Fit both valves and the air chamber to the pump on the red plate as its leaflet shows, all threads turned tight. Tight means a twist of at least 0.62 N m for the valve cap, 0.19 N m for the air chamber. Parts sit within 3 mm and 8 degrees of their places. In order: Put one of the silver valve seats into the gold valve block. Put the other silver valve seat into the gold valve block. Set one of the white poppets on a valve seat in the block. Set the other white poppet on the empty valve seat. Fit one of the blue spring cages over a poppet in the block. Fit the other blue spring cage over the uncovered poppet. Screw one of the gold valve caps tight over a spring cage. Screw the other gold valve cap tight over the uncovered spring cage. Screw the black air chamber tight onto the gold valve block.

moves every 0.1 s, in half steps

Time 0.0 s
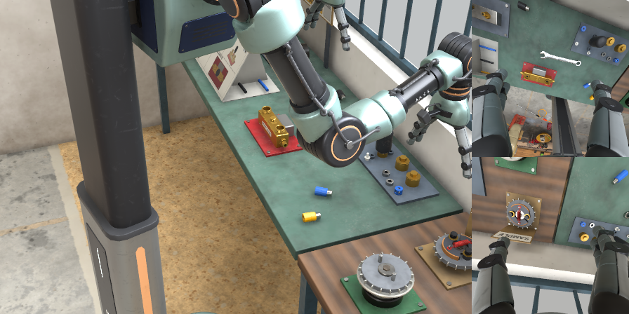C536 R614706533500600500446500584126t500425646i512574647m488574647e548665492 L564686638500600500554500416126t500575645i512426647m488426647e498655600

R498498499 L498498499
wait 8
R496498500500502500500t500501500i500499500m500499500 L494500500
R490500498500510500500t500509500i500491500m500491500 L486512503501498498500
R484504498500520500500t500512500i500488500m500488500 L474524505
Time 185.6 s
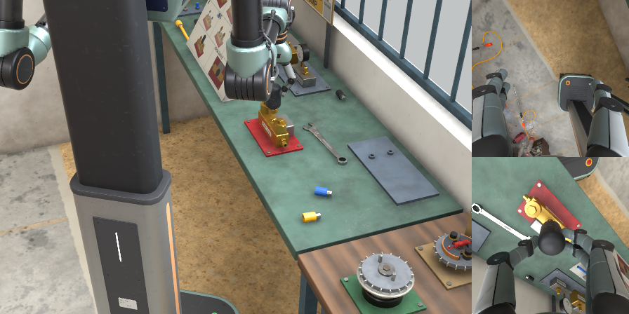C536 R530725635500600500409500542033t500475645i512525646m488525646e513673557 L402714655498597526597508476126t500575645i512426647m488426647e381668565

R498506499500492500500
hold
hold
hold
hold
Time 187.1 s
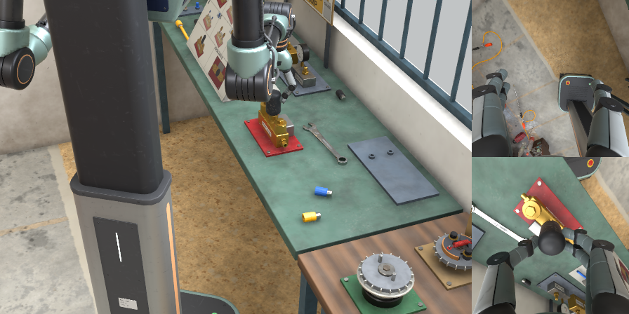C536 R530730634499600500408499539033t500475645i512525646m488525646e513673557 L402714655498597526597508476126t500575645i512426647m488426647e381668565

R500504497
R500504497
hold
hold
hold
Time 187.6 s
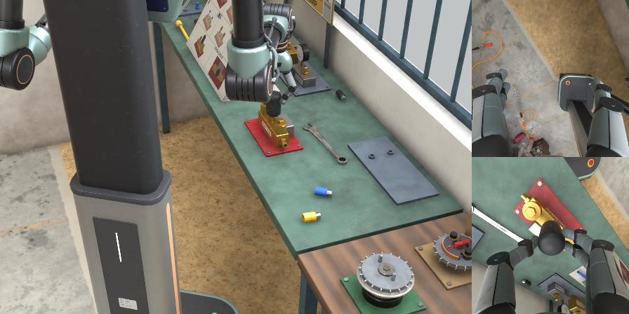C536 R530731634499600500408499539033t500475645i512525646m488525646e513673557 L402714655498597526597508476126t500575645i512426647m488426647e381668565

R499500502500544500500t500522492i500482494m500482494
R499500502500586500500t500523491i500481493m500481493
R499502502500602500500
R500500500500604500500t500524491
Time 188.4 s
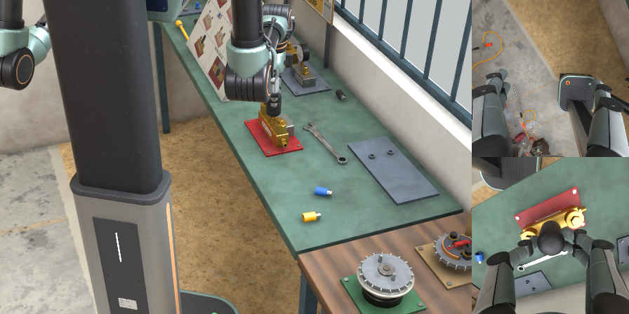C536 R530731634499600500512500599032t500475645i512524646m488524646e513673556 L402714655498597526597508476126t500575645i512426647m488426647e381668565

R503500502500604500500
R503500502500604500500
R503500502501606498500
R504500501501604498500
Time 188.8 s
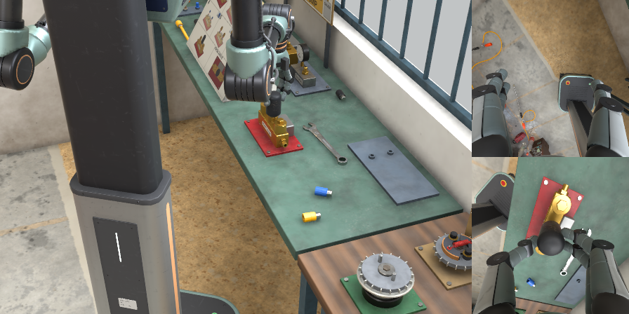C536 R530731634500600500579500562032t500475645i512524646m488524646e512673557 L402714655498597526597508476126t500575645i512426647m488426647e381668565

R504500501500602500500
R504500501500606500500
R504500501500606500500
R503500500500604500500
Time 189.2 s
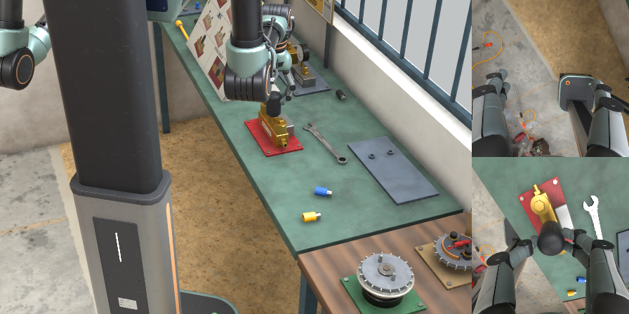C536 R530731634499600500599501489032t500475645i512524646m488524646e513673557 L402714655498597526597508476126t500575645i512426647m488426647e381668565

R504500498500602500500
R504500498500604500500
R504500498498604499500
R504500498498604499500
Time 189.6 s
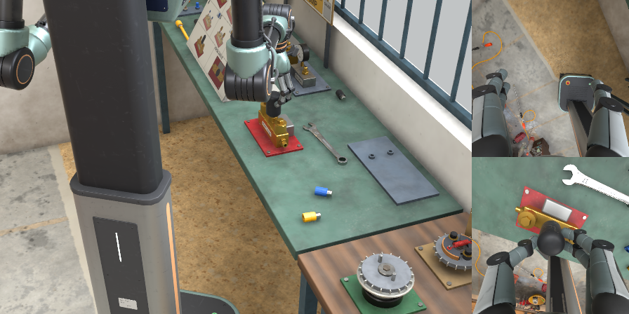C536 R530731634499600500563500422032t500475645i512524646m488524646e513673557 L402714655498597526597508476126t500575645i512426647m488426647e381668565

R504500498500604500500
R502502497500596500500t500520493i500485495m500485495
R502502497500558500500t500507498i500495499m500495499
R502502497500520500500t500499500i500501500m500501500
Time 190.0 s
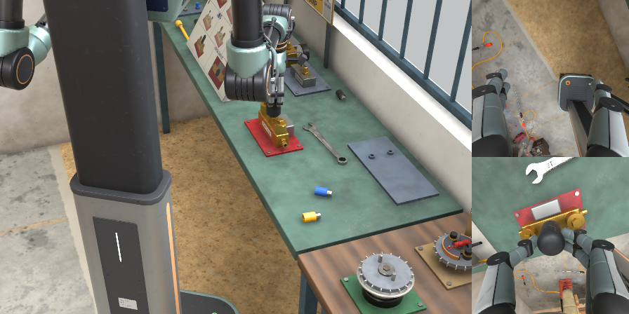C536 R530731634499600500506500400032t500475645i512524646m488524646e513673557 L402714655498597526597508476126t500575645i512426647m488426647e381668565

Rt500498500i500502500m500502500
Rt500497500i500503500m500503500
R501500498t500496500i500504500m500504500
Rt500493500i500506500m500506500
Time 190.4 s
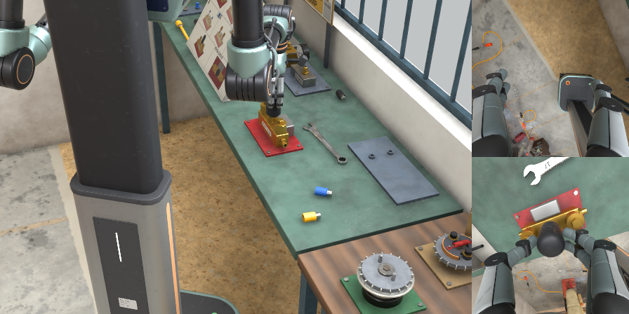C536 R530732634499600500502500400038t500471645i512527646m488527646e513673557 L402714655498597526597508476126t500575645i512426647m488426647e381668565

Rt500495500
Ri500504500
R498498499500476500500
R498498499500432500500
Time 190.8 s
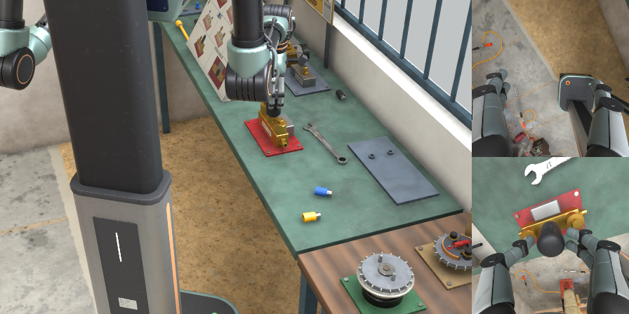C536 R530732634499600500510500400049t500466645i512532646m488532646e513673557 L402714655498597526597508476126t500575645i512426647m488426647e381668565

R500498497501400498500
R500498497501392498500
R500498497500390500500
R498498499500390500500
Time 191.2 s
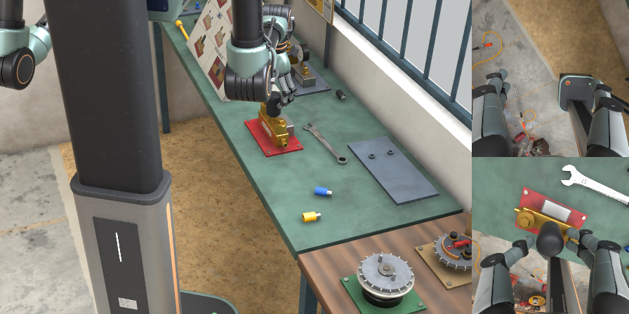C536 R530731634500600500577500437049t500466645i512533646m488533646e513673557 L402714655498597526597508476126t500575645i512426647m488426647e381668565

R500498500500392500500
R500498500500392500500
R500498497500390500500
R500498497500390500500
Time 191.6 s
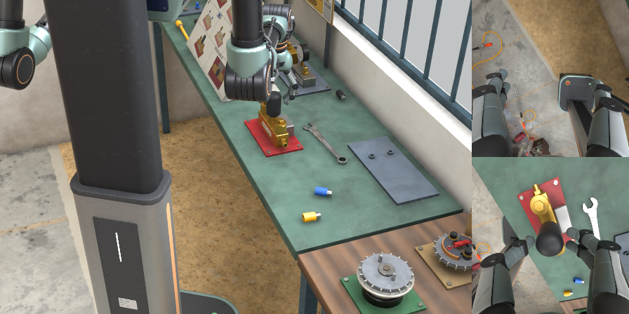C536 R530731634500600500600500503049t500466645i512533646m488533646e512673557 L402714655498597526597508476126t500575645i512426647m488426647e381668565

R500498497500390500500
R498498499500390500500
R498498499500390500500
R498498499502392501500
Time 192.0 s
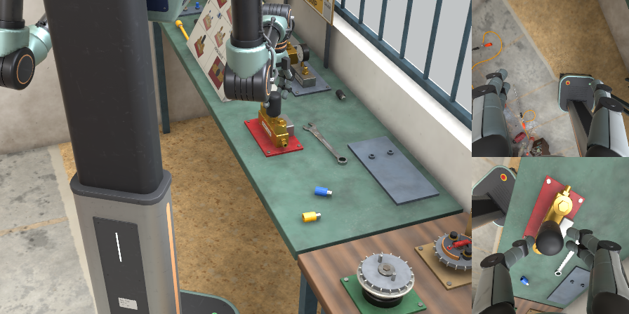C536 R530731634500600500558500582049t500466645i512533646m488533646e512673557 L402714655498597526597508476126t500575645i512426647m488426647e381668565

R500498497502388501500
R501498498500390500500
R501498498500392500500
R498498499500388500500
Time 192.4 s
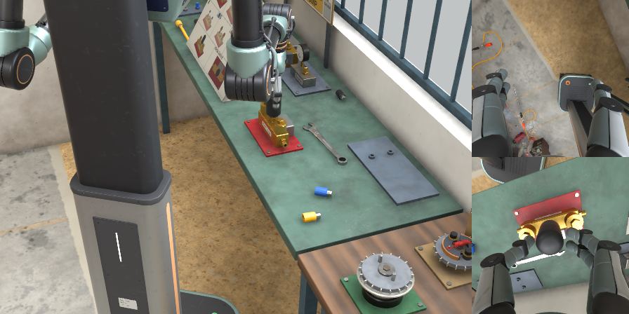C536 R530731634500600500479500598049t500466645i512533646m488533646e513673557 L402714655498597526597508476126t500575645i512426647m488426647e381668565

R500498497501390498500
R498498499501390498500
R498498499500392500500
R500498500500392500500
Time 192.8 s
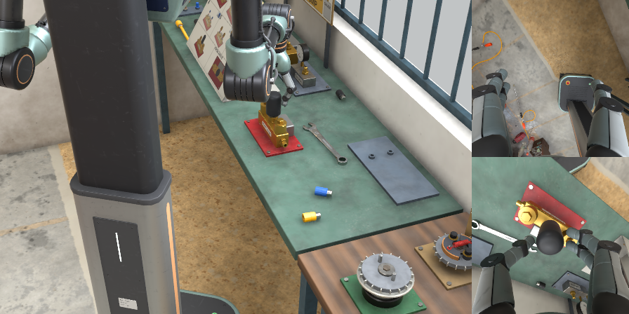C536 R530731634500600500413500550049t500466645i512533646m488533646e512673557 L402714655498597526597508476126t500575645i512426647m488426647e381668565

R501498498500392500500
R500498497500392500500
R500498497500388500500t500508500i500492500m500492500
R500498497500390500500t500505499i500497500m500497500
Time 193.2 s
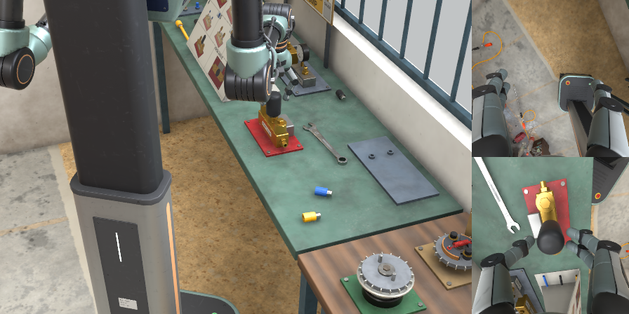C536 R530731634500600500405500469047t500467645i512532646m488532646e512673557 L402714655498597526597508476126t500575645i512426647m488426647e381668565

R498498499500392500500t500520494i500485497m500485497
R498498499501392498500t500504500i500496500m500496500
R498500499500414500500t500497501i500497501m500497501
R500498497500460500500t500514496i500489498m500490498
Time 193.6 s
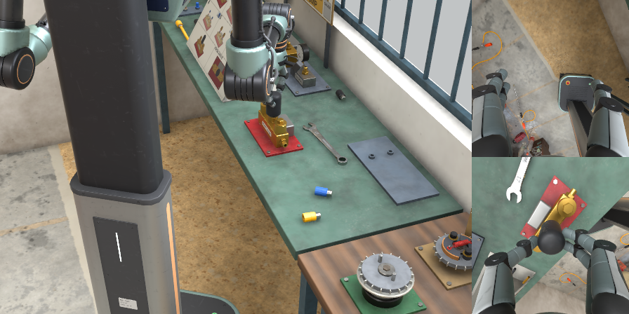C536 R530731634500600500451500413036t500473645i512526646m488526646e512673557 L402714655498597526597508476126t500575645i512426647m488426647e381668565

R500498497500514500500t500533485i500475491m500476491
R501500498500568500500t500544473i500466484m500466484
R501498498500598500500t500541477i500469486m500469487
R500498497500608500500t500539479
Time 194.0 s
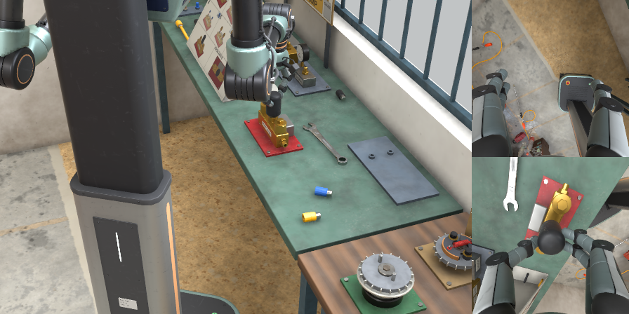C536 R530731635500600500422500438031t500476644i512524646m488524646e512673557 L402714655498597526597508476126t500575645i512426647m488426647e381668565

R500498497501610498500t500537481i500470488m500471489
R498498496501610498500t500536482i500471488m500472489
R497498498500610500500t500535483i500472489m500473490
R498498499500610500500t500534483m500474490
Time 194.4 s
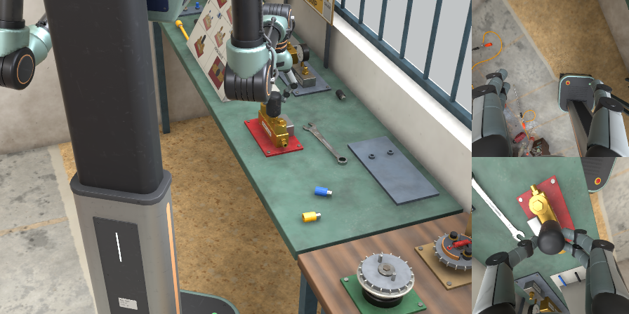C536 R530731634500600500401500517031t500475644i512524646m488523646e512673557 L402714655498597526597508476126t500575645i512426647m488426647e381668565

R498498499500608500500t500534484i500473490
R498498499500608500500t500533484m500475490
R497498500500612500500
R497498500500610500500
